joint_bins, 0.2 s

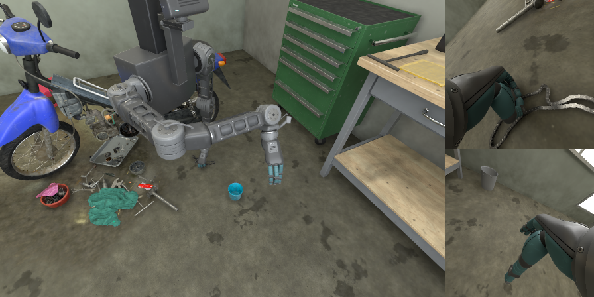R joints 91 18 -91 79 -121 97 -71, 633 -69 684, 0 10 -100, 67 -74 -7, 96, tips 15 -12 123, 21 106 124, 4 106 125, -13 107 122. L joints -7 11 -77 16 15 27 -11, -8 204 -3, -4 13 -99, -32 94 13, 0, tips 18 -36 106, 19 -52 107, 7 -43 67, -10 -40 59. Torso joints 5. Base. Camera 791 -640 1370, -40 57 -72, 82 58 0

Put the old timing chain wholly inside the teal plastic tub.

128 128 128 128 128 128 128 255 128 128 128 128 128 128 128 128 128 128 128 128 127 133 130 138 129 122 125 1 128 128 128 128 128 128 128 127 127 128 128 128 128 128 128 128
